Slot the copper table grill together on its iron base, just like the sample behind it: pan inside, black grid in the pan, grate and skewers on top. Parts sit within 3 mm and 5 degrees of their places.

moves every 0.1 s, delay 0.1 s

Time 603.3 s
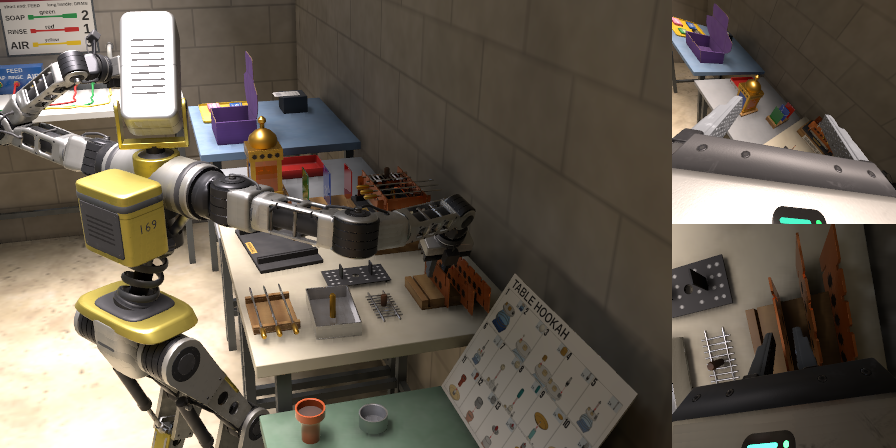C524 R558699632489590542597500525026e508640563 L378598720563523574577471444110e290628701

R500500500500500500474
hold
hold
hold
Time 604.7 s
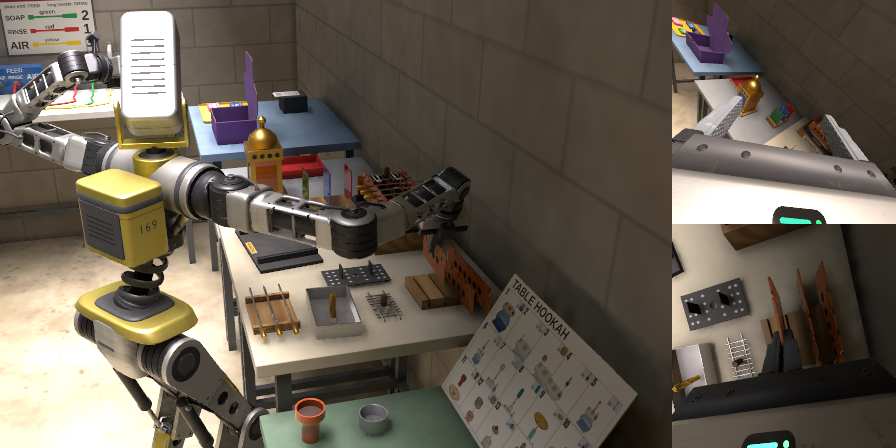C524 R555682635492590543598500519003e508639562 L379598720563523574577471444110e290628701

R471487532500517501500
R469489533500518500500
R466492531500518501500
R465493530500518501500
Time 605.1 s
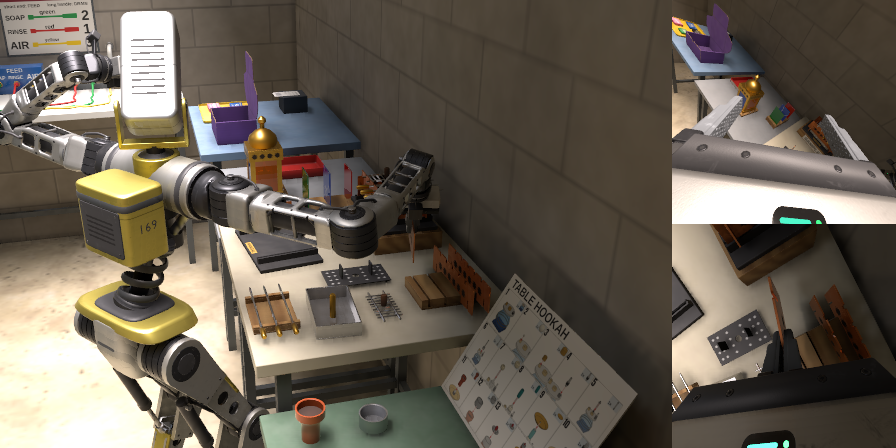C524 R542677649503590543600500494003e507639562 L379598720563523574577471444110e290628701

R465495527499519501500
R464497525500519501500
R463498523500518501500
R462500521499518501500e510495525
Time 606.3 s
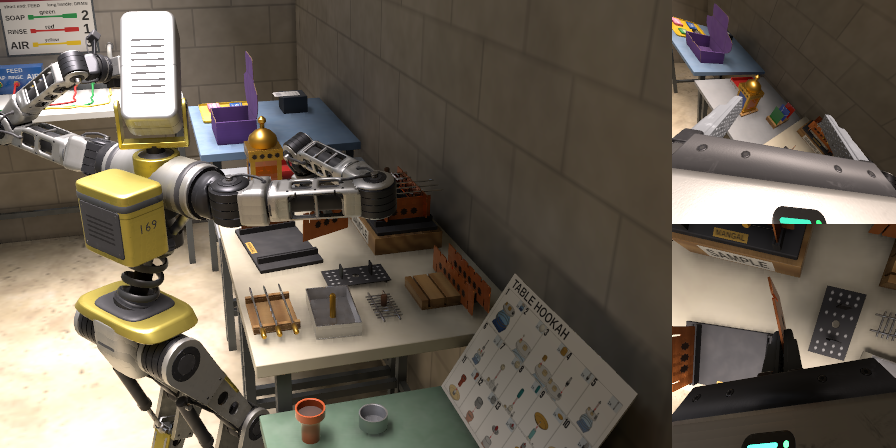C524 R491680673531591526563501423003e519635599 L379598720563523574577471444110e290628701

R455514503499518501500
R457515502499517501500e485491558
R467514501500513500500e485485544
R478513500500509500500e489487528
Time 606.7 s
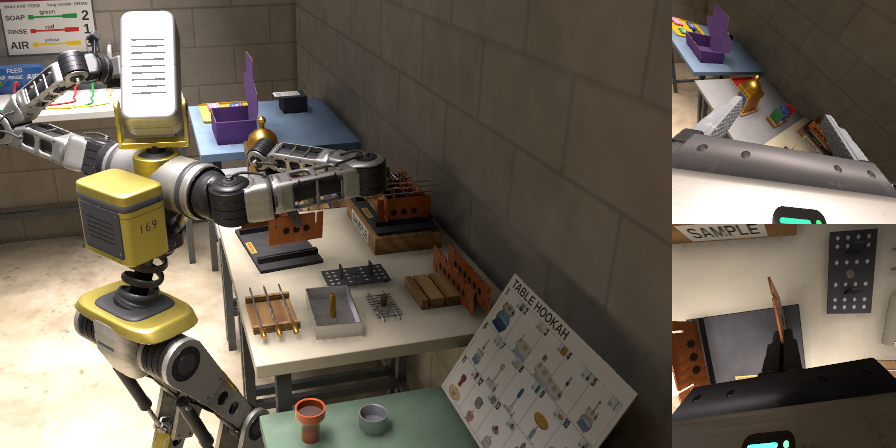C524 R473686674536592516542500409003e516633625 L379598720563523574578471444110e290628701

R489512499e492496515
R497508500e497500505
R500504500
R500502500
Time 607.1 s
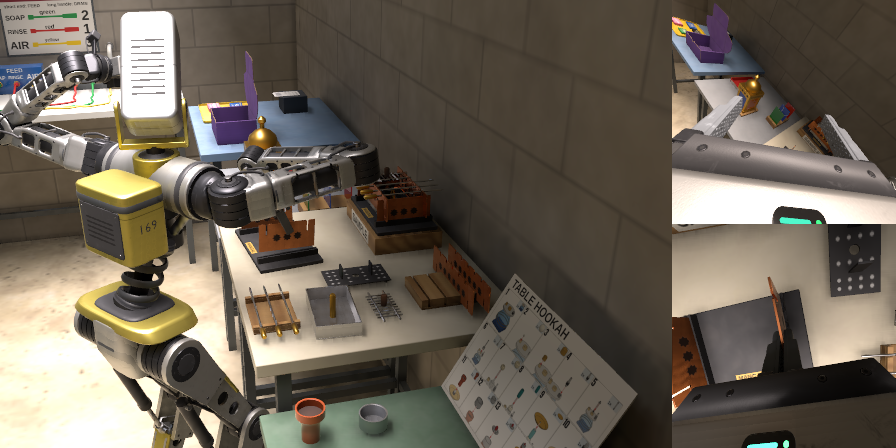C524 R469691674537592514537500407003e512631633 L379598720563523574577471444110e290628701

R500500500500501500500
hold
hold
hold
R500501500
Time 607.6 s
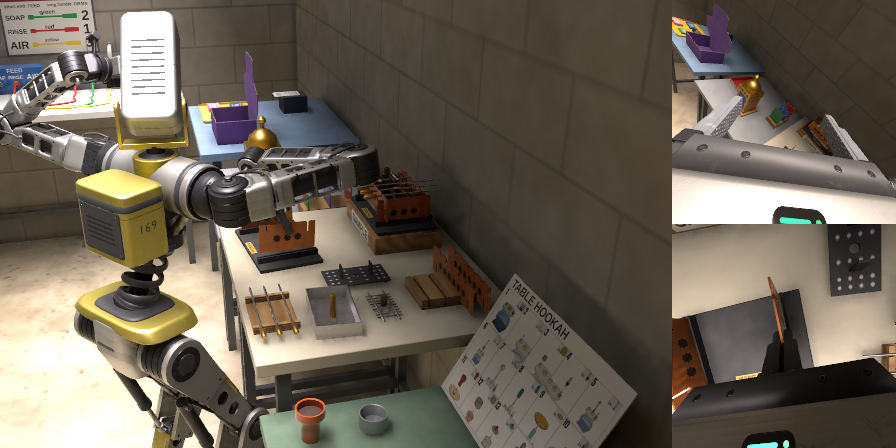C524 R469691674537592514536500407003e512631633 L378598720563523574577471444110e290628701

R500503500
R500505500
R500506500
R501505500
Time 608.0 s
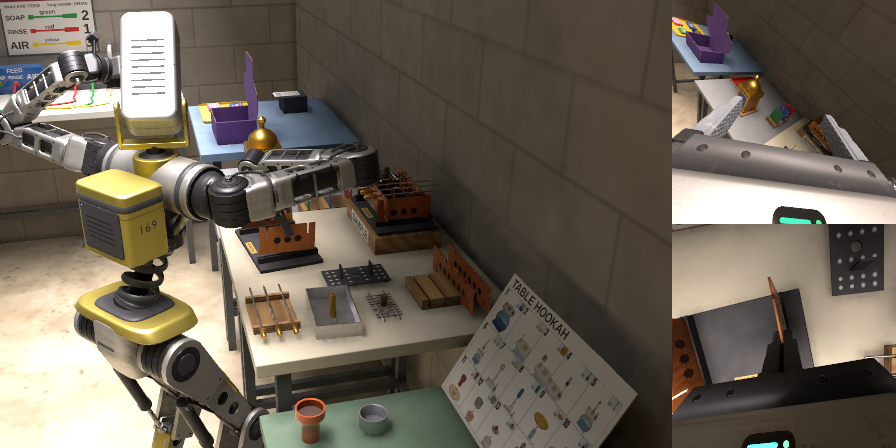C524 R469693674537592514536500407003e512632633 L379598720563523574577471444110e290628701

R501503501
R500503500501500498500
R499503500502500497500
R498504499501500497500
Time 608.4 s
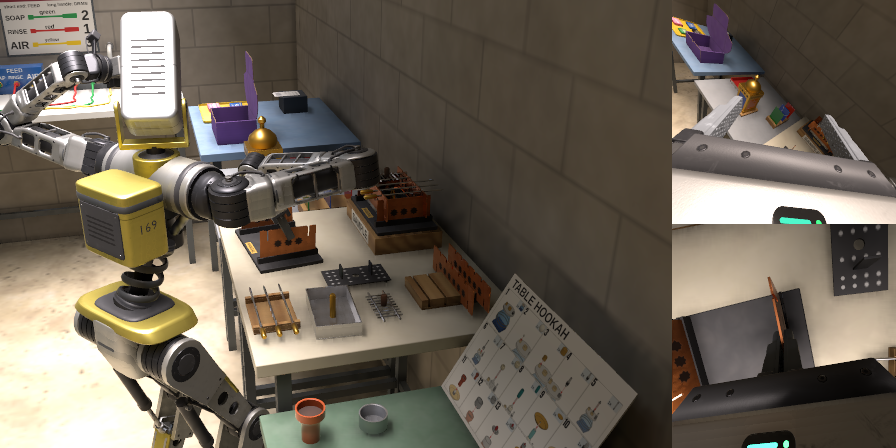C524 R469695674538592515536500407003e512633634 L379598720563523574577471444110e290628701

R498505499501500498500
R499505499
R499503500500500499500
R499501500
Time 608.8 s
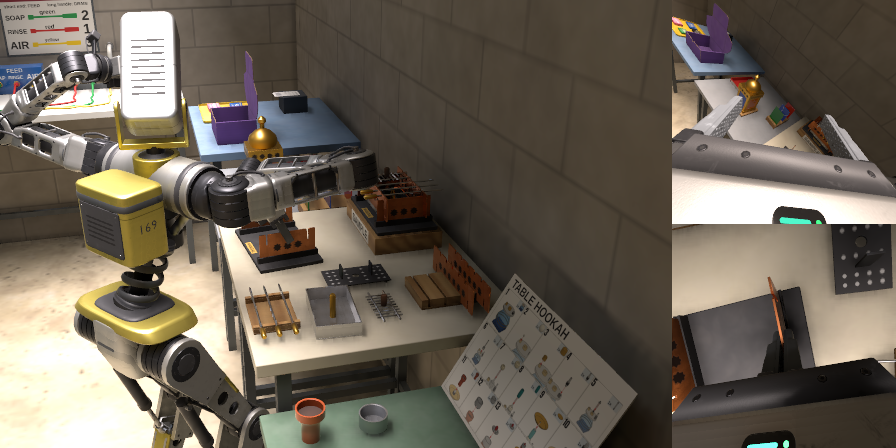C524 R469697674540590516536501407003e511635636 L378598720563523574577471444110e290628701

R500500500
hold
hold
R500500500500500500523
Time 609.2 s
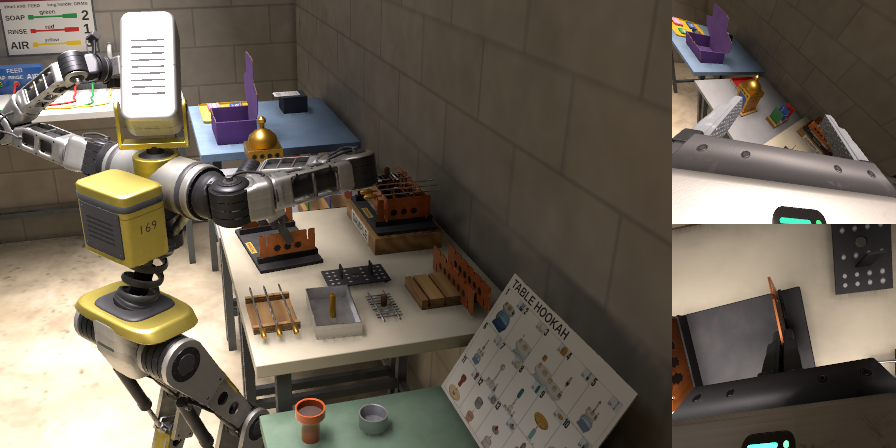C524 R469697674541590516536500407003e511635636 L378598720563523574577471444110e290628701

hold
hold
hold
hold
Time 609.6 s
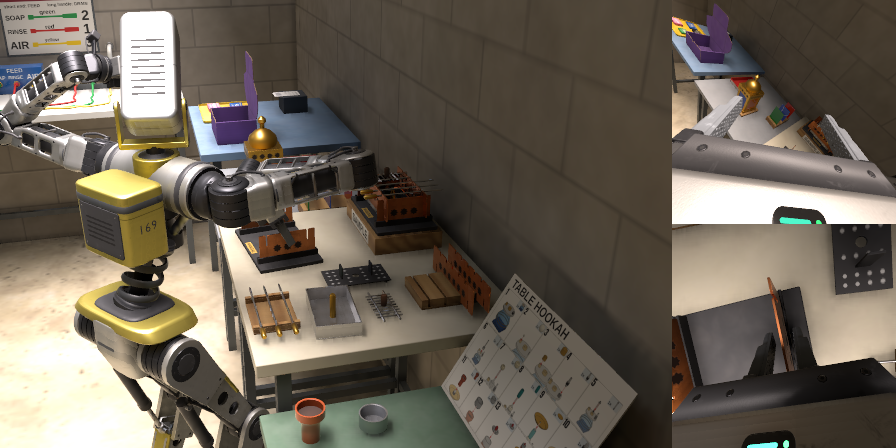C524 R469697674541590516536500407026e511635636 L378598720563523574577471444110e290628701

R500498500
R500494500
R500483500
R501471500e499474495
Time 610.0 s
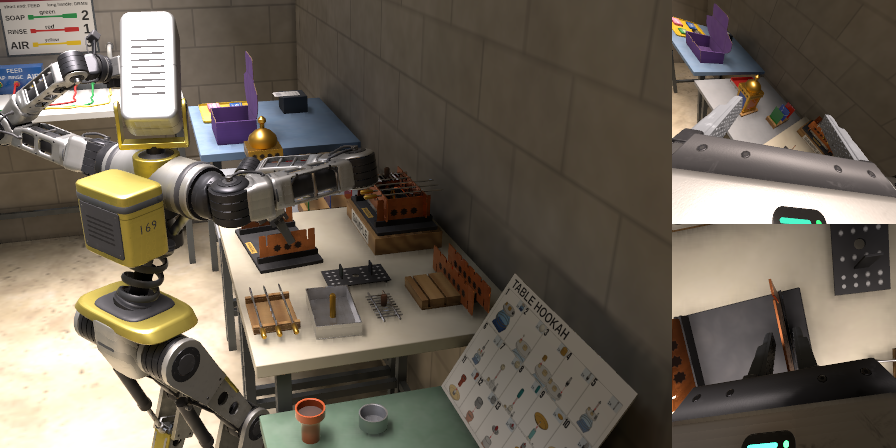C524 R469696674541590516536500407026e511634636 L378598720563523574577471444110e290628701

R507465500500498500500e501464485
R514467500500495500500e506471474
R526478499500490500500
R538490499500485500500
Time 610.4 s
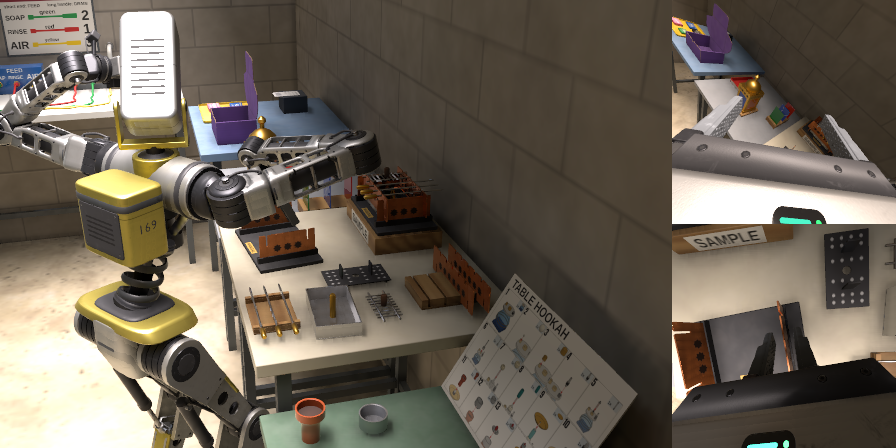C524 R473682674540590518541500409026e512623630 L378598720563523574577471444110e290628701

R544498498500482500500
R546500496500482500500
R546501494500482499500
R545501492500481499500
